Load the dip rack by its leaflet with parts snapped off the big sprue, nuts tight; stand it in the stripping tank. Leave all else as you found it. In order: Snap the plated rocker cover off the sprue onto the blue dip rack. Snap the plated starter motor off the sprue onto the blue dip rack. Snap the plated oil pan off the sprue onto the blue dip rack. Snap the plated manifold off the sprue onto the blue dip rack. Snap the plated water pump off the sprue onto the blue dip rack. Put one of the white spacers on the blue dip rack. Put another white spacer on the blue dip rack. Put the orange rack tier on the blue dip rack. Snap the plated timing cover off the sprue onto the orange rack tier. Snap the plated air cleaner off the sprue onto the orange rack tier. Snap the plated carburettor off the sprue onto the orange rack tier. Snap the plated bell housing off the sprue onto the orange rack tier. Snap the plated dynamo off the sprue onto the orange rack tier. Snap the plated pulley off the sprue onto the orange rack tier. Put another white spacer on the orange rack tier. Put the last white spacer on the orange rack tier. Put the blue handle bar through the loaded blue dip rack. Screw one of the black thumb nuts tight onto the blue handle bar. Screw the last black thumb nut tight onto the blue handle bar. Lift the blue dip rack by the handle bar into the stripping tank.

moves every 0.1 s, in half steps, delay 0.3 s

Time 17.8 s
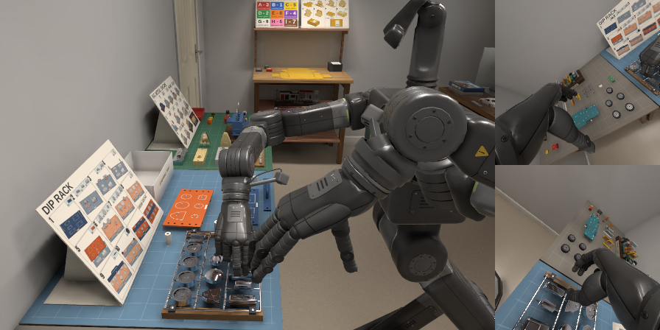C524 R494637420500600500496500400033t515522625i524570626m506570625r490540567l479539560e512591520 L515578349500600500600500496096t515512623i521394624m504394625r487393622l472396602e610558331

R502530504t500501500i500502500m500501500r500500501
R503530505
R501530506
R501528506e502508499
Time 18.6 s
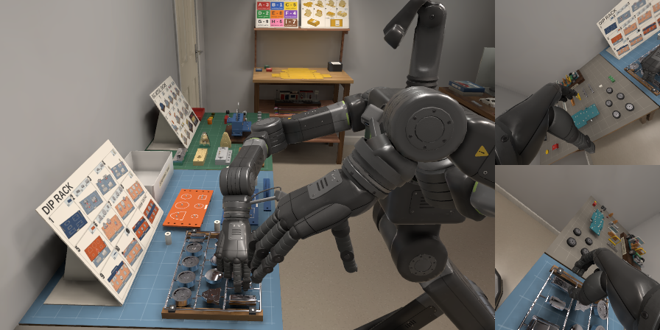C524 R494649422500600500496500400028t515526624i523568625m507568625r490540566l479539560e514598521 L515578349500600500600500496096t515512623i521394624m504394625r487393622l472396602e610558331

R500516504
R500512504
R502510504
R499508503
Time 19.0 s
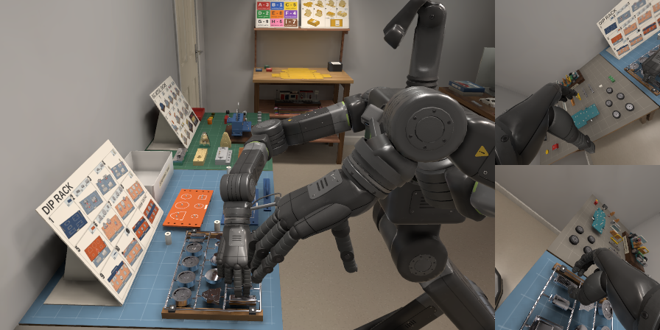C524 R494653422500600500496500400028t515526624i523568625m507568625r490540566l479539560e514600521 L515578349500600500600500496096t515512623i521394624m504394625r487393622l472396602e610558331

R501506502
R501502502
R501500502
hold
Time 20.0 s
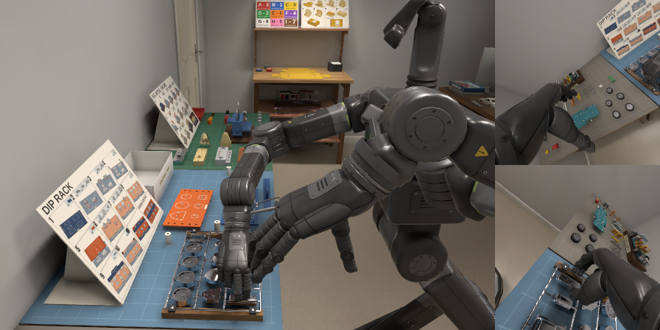C524 R494655422500600500496500400028t515526624i523568625m507568625r490540566l479539560e515601521 L515578349500600500600500496096t515512623i521394624m504394625r487393622l472396602e610558331

R501520502
hold
hold
hold
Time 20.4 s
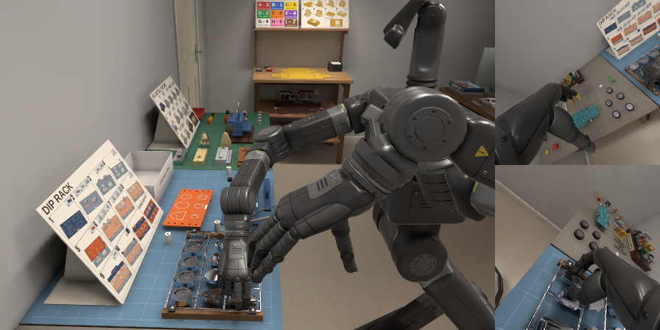C524 R494662422500600500496500400027t515526624i523568625m507568625r490540566l479539560e516605521 L515578349500600500600500496096t515512623i521394624m504394625r487393622l472396602e610558331

Rt500504500i500496500m500496500
hold
Rt500504500i500496500m500496500
Rt500504500i500496500m500496500
Ri500496500m500496500
Rt500503500i500501500m499500500
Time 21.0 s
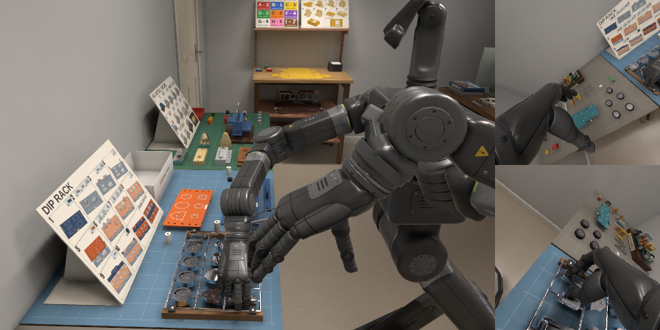C524 R494662423500600500496500400022t515529624i523565625m507565625r490540566l479539560e516605521 L515578349500600500600500496096t515512623i521394624m504394625r487393622l472396602e610558331

Rt500505499i500497499m500498499r500500499
Rt501517494i499492497m499492496r500500497l500500498
Rt503527489i498486495m500486494
Rt503528488i498485495m499486494r500500497l500500497
Ri498485495m499486494r500500497
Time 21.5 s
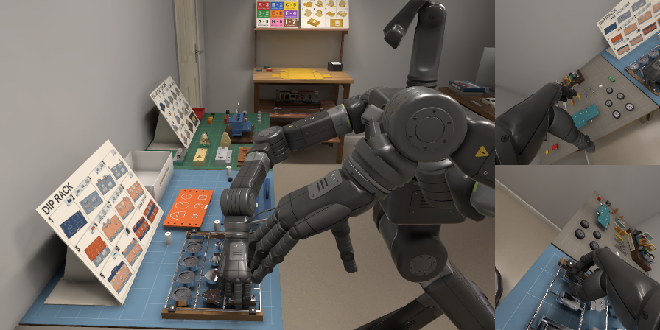C524 R494662422500600500496500400017t515531624i524564625m506564625r490540566l479539560e516605521 L515578349500600500600500496096t515512623i521394624m504394625r487393622l472396602e610558331

Rm499486494l501500497
Rt503528488r500500497
Rr500500497l500501498
Rl500500498
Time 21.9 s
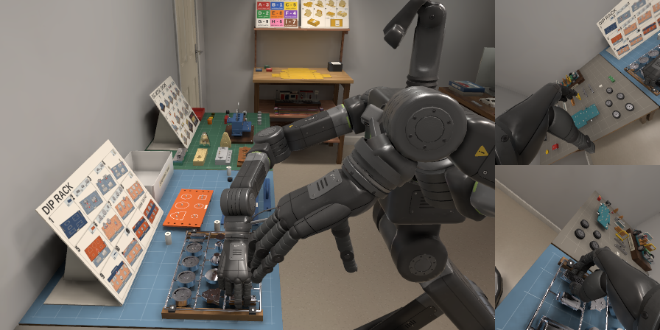C524 R494662423500600500496500400013t515534624i524562625m506562625r491540563l479539557e516605521 L515578349500600500600500496096t515512623i521394624m504394625r487393622l472396602e609558331

Rr499501497l500500498
R499494503
R499486503l500501498
R498478501
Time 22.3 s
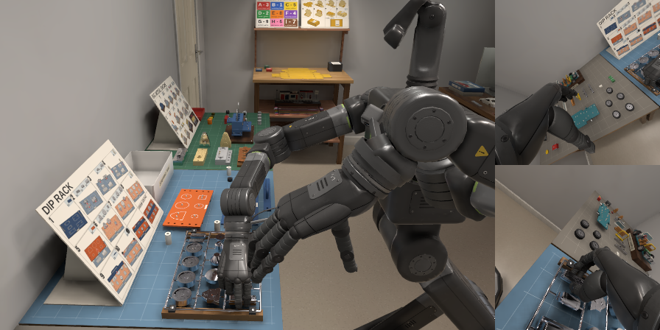C524 R494662422500600500496500400013t515533624i524562625m507562625r491540559l479540554e516605521 L515578349500600500600500496096t515512623i521394624m504394625r487393622l472396602e610558331

R500470500r500501499
R500470500
R502490504r500501499l500501499
hold
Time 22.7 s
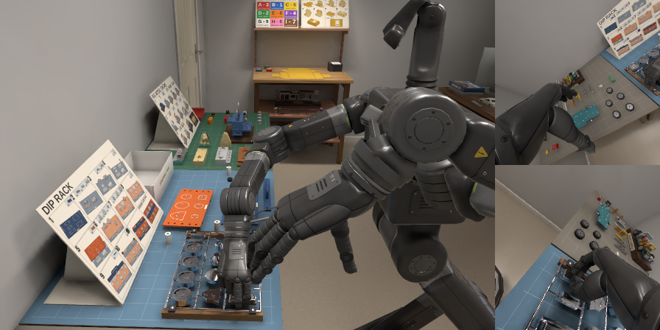C524 R494662423500600500496500400013t515534624i524562625m507562625r490541557l479540552e516605521 L514578349500600500600500496096t515512623i521394624m504394625r487393622l472396602e610558331

hold
Rr500502499
hold
hold
R502478508500502500500t503522491i498488496m499489495
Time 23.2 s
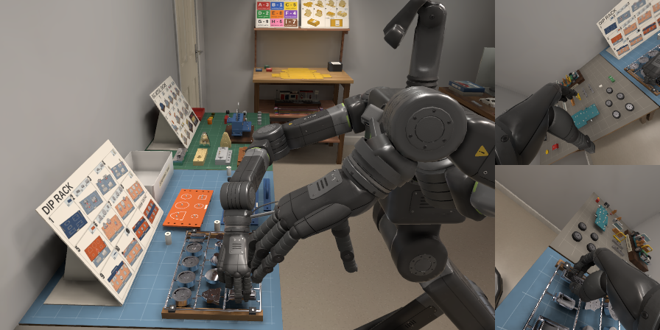C524 R494658422500600500496500400013t515534624i524562625m507562625r490542556l478541551e515603521 L515578349500600500600500496096t515512623i521394624m504394625r487393622l472396602e609558331

R501460515500506500500t502518493i498490497m499491496
R502456532500514500500t502515495i498491498m499492497e493472537
R504470554500522500500t502513496i499492498m499493497e498476556
R507480574500530500500t501511496i499493497e505482575
R507484588500536500500t501511497i499493498m500494498e512490585
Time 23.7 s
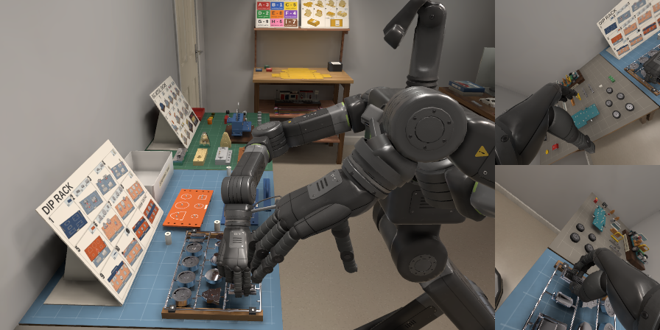C524 R494654424500600500494500400014t515534624i524562625m506562625r490543555l478542551e515602523 L515578349500600500600500496096t515512623i521394624m504394625r487393622l472396602e610558331

R507486592499540498500t501510497i499494498m500495498e518492589
R508486594499540498500
R508484594500540500500t501510497i499495498m500496498
R508484594502540499500
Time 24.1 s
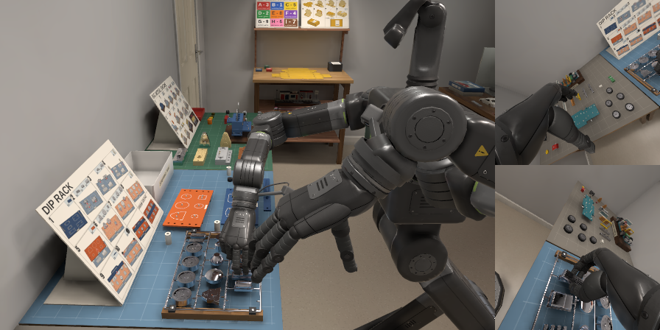C524 R495650438499600500473500404015t515532624i523562625m506562625r490543555l478542551e515598536 L515578349500600500600500496096t515512623i521394624m504394625r487393622l472396602e610558331

R508486596502542499500t501509497
R508486594502542499500
R508486594500540500500
R506486595500540500500m500496499
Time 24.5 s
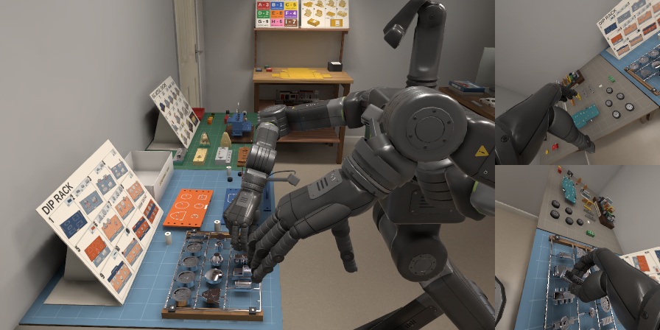C524 R496647456500600500448500415015t515532624i523562625m506562625r490543555l478542551e521597553 L515578349500600500600500496096t515512623i521394624m504394625r487393622l472396602e610558331

R506486595500540500500e547488566
R506484595502540499500i500496499e547484562
R508486594501540497500e549484556
R508486594501540497500e553486554
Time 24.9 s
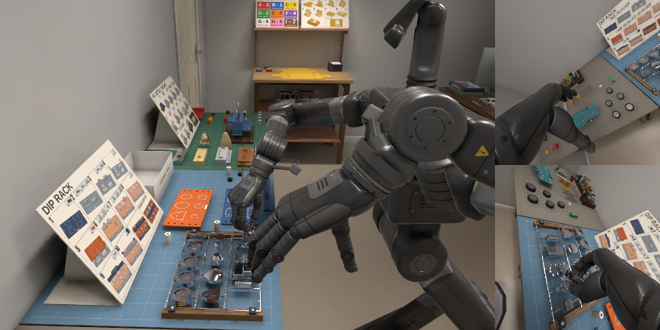C524 R498644474499600499427499432015t515532624i523562625m506562625r490543555l478542551e530597568 L515578349500600500600500496096t515512623i521394624m504394625r487393622l472396602e610558331

R507486592500540500500e556484551
R506486595500540500500
R506488590500538500500
R506490586502536499500
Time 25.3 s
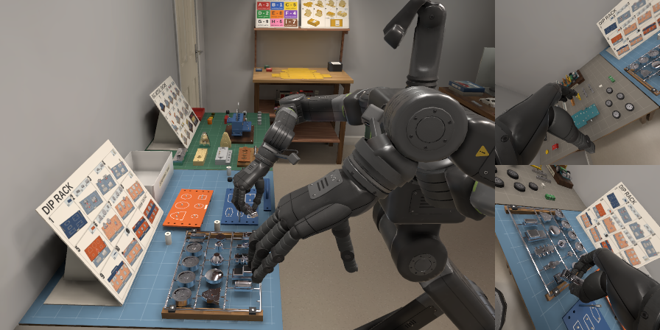C524 R499642492500600500411500454015t515532624i524562625m507562625r490543555l478542551e539594580 L515578349500600500600501496096t515512623i521394624m504394625r487393622l472396602e610558331

R506494586502538499500
R506500586502538499500
R505508580500534500500
R503518567500528500500
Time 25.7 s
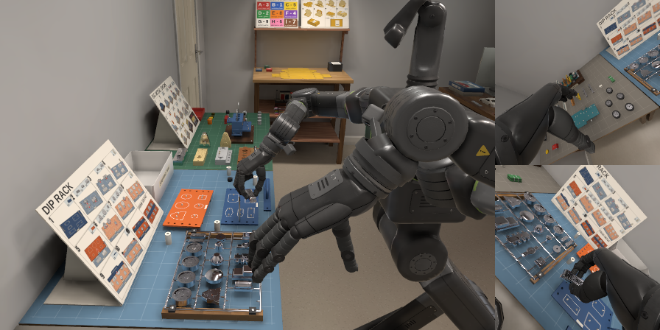C524 R500639509500600500402499478015t515532624i524562625m507562625r490543555l478542551e551591589 L515578349499600500600501496096t515512623i521394624m504394625r487393622l472396602e610558331

R502548546500520500500
R500576529502512499500e514518502
R500590513e503526496
R498582505500502500500e499526494
